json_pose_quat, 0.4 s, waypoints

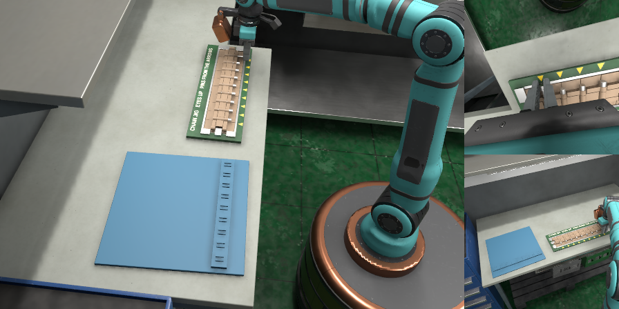R 527 -422 30, -1 0 -100, 15 99 0, 9. Camera 684 813 896, -7 -68 -73, -100 6 5
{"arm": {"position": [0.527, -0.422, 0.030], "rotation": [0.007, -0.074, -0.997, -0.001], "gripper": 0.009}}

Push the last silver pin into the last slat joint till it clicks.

{"arm": {"position": [0.546, -0.425, 0.030], "rotation": [0.005, -0.074, -0.997, -0.001], "gripper": 0.000}}
